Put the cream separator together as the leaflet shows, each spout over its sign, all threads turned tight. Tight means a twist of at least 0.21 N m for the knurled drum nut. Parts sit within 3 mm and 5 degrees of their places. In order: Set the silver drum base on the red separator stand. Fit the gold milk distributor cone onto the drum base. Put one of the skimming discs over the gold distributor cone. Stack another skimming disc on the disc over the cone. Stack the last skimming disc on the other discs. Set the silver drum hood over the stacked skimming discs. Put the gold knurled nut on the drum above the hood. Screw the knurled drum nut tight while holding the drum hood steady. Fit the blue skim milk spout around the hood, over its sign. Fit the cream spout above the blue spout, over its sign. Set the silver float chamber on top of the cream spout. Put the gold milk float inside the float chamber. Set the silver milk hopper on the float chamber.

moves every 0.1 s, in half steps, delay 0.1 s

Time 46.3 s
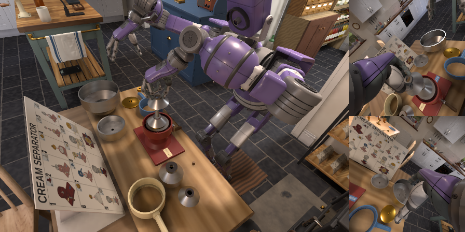C543 R453594436500600500412500453096t515488623i521606624m504606625r487607622e482580515 L489601380500600500600500506022t515472624i524436626m506434625r490457556e575572342

L499528502500500500500
hold
hold
hold
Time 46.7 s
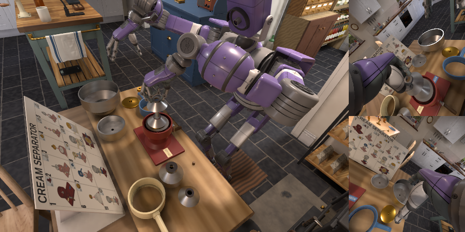C543 R453594436500600500412500453096t515488623i521606624m504606625r487607622e482580515 L488606382500600500600500505022t515472624i524436626m506434625r490457556e574574341

hold
hold
L501500498
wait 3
L500518500494500505500
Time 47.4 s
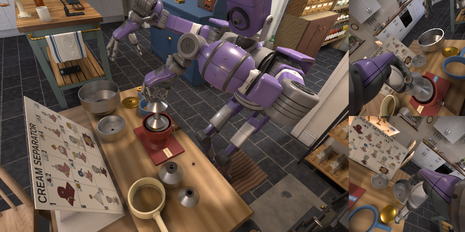C543 R453594436500600500412500453096t515488623i521606624m504606625r487607622e482580515 L489606381500600500600500505022t515472624i524436626m506434625r490457556e574574341

L500536503490500510500
L500550503491500508500
L502554501
L502556501499500502500
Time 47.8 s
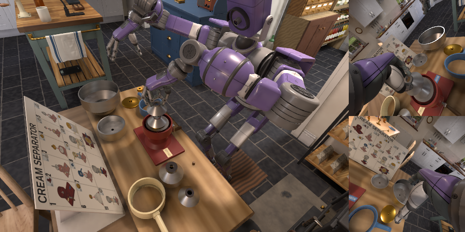C543 R453594436500600500412500453096t515488623i521606624m504606625r487607622e482580515 L488612381495600495600505505022t515472624i524436626m506434625r490457556e575577340

L500554500
L500542500e502512497
L500528500t502494499i499505499e501506498
L500514500t501498500i500502500m500501500
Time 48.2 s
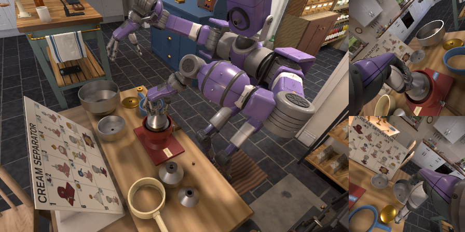C543 R453594436500600500412500453096t515488623i521606624m504606625r487607622e482580515 L489623381495600495600506505022t515472624i524436626m506434625r490457556e576582339

Lt500501500i500499500m500499500
Lm500498500
R500500500 L500502500t500502500i500498500m500497500
Lt500502500i500497500m500497500
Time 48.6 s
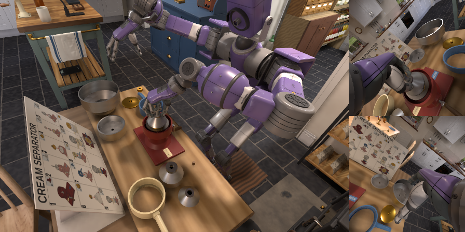C543 R453594436500600500412499453096t515488623i521606624m504606625r487607622e482580515 L489624381494600495600506505025t515474624i524434626m507433625r490457556e576582339

Lt500505500i500494500m500496500r500501501
Lt500504500i499494499m500498500r500501505
Lt500502500i499497499r500501505
L500494500r500501505
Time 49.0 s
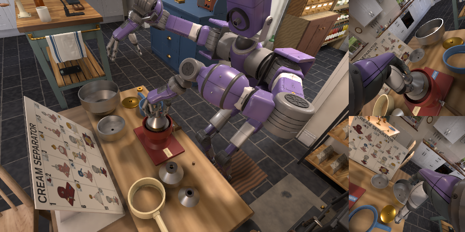C543 R453594436500600500412500453096t515488623i521606624m504606625r487607622e482580515 L488625381494600495600506505034t515477624i524429626m507429625r490458557e576582339

L500472500r500501505
L502448497r500501505
L507430488500496500500
L513430472500492500500t500503500i500497500m500497500
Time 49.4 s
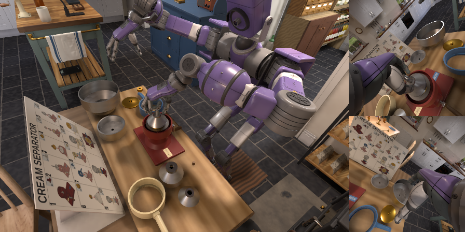C543 R453594436500600500412500453096t515488623i521606624m504606625r487607622e482580515 L489619381494600495600506505034t515478624i523428625m507429625r490459564e576580339

L524454455501486498500
L531484438501482498500e544492485
L538520426504478498500e556508479
L541542418503474500500
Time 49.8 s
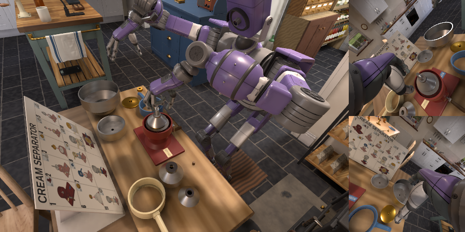C543 R453594436500600500412500453096t515488623i521606624m504606625r487607622e482580515 L493610373495600495599505514039t515480624i523426625m507426625r490459566e582576338

L543558415502474497500
L542558417501474498500
L542560417502474497500
L543560420501476498500
